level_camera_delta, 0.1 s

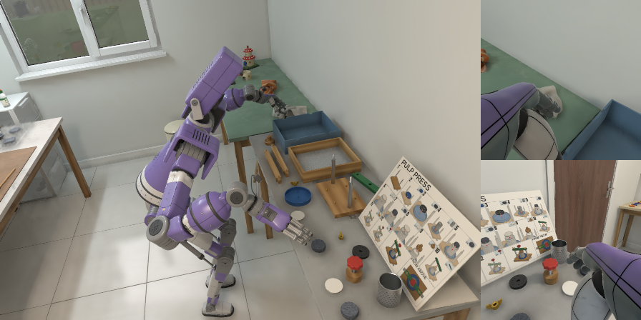R 72 826 861, 47 83 31, 63 -7 -77, 96, tips 15 -26 114, 21 121 115, 4 122 115, -13 122 112. L 127 856 1836, 60 77 -25, -38 0 -93, 96, tips 15 12 123, 21 -106 124, 4 -106 125, -13 -107 122. Base. Camera 998, -7 54 84, 99 12 0

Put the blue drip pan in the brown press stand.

R456525509482468510500t500499499i500500500m500500501r500500500 L500500500500500500500t500500500i500500500m500500500
